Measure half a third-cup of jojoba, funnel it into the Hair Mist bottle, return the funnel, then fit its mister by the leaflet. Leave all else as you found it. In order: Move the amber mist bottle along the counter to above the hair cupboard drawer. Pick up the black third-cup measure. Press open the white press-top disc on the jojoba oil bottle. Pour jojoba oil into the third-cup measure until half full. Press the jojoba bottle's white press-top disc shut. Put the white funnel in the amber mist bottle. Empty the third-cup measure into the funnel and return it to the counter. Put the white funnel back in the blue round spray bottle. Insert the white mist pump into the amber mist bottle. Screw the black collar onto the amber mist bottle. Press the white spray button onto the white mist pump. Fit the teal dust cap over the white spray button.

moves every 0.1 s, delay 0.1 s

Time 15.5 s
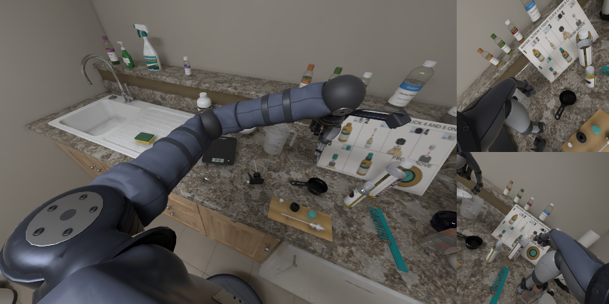C545 R635578277503591542526459587096t515488623i521606624m504606625r487607622l472604602e619552156 L569581337503600499441501420063t515493624i524416625m506414625r490460566l479461560e482565340 E534545

L446506511498504499500t501488499i499507500m500506499r500500499l500500499
L446506511498504499500t500498500i500501500m500503500r499500500
L446506511498503499500r499500500
L446506511498503499500r500500501
L447506510498503500500
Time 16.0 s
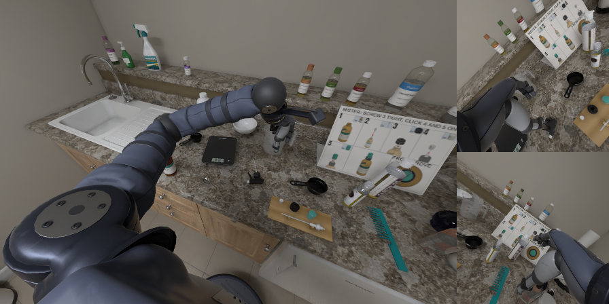C545 R635578277503591542526459587096t515488623i521606624m504606625r487607622l472604602e619552156 L540585343505600496436500424051t515486624i524419625m506419625r490460566l479461559e450571343 E534545

L447506510498503500500
L447507511498503499500
L447507511499503498500
L447506510499503499500
L447506510498504499500
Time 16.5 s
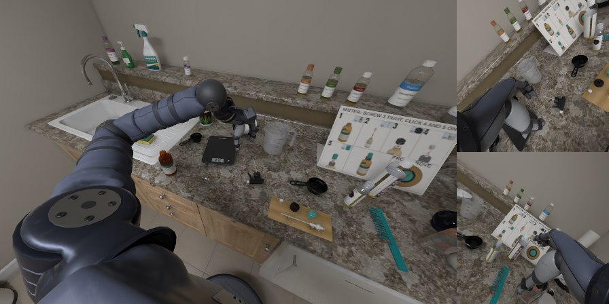C545 R635578277503591542526459587096t515488623i521606624m504606625r487607622l472604602e619552156 L510589349507599493431500427053t515487624i524419625m506419625r490460567l479461559e414569332 E534545

L447506511498504499500l500500501
L447506511498503499500
L447506510498503499500
L447506511499503498500e474459455
L447506511499502498500r500500499e482469460
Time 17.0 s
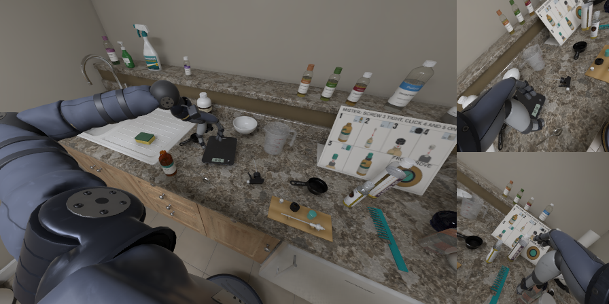C545 R635578277503591542526459587096t515488623i521606624m504606625r487607622l472604602e619552156 L481592354509599489426499433053t515487624i524419625m506419625r490460567l478461560e386548308 E534545

L447506511499503499500e487479467
L447507511498503499500
L447507511498503499500
L447507510499504499500
L450506510499504499500
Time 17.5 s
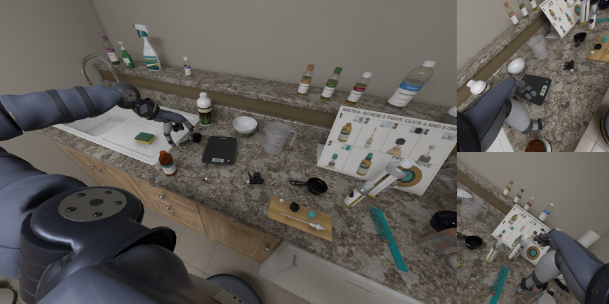C545 R635578277503591542526459587096t515488623i521606624m504606625r487607622l472604602e619552156 L451596360511598486423500436053t515487624i524419625m506419625r490460566l478461560e379537290 E534545

L454506509499503499500
L463505507499502499500
L473503505499502500500
L486502503
L495501501
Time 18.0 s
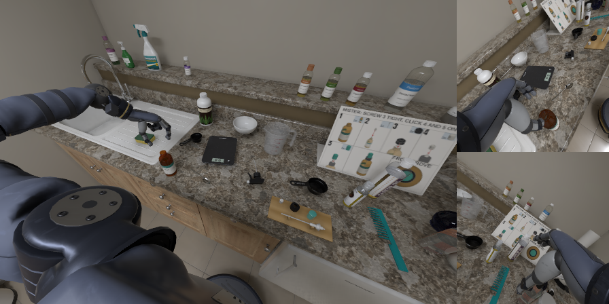C545 R635578277503591542526459587096t515488623i521606624m504606625r487607622l472604602e619552156 L428599364513598484420501440053t515487624i524419625m506419625r490460566l478461560e378539286 E534545

hold
hold
hold
L501511500
L501522500
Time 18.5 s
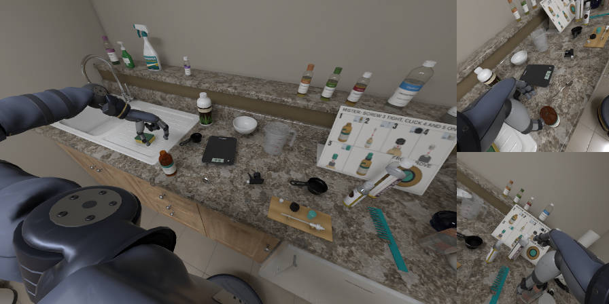C545 R635578277503591542526459587096t515488623i521606624m504606625r487607622l472604602e619552156 L427599365512598484420500440053t515487624i524419625m506419625r490460566l478461560e377539286 E534545

L502526500500501500500
L502524500
L502520499
L501517498500500500500
L501516497
